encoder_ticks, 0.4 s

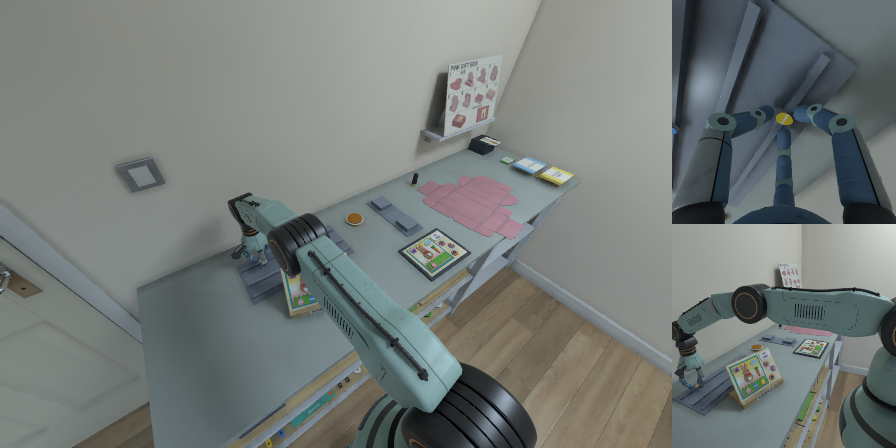R joints -5 74 36 -1 65 6, 690 63 32, 0 -1 -100, 100 -1 0, 27, tips 0 -22 147, 18 11 147, -18 11 147. Torso joints 312. Base. Camera 38 164 769, 60 -41 -68, -56 -83 0
1989,2889,2459,2039,2788,2116,27,0,-22,147,18,11,147,-18,11,147,312,0,0,2048

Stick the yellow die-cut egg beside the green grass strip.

1989,2894,2454,2039,2787,2116,18,0,-17,147,14,8,147,-14,8,147,311,0,0,2048
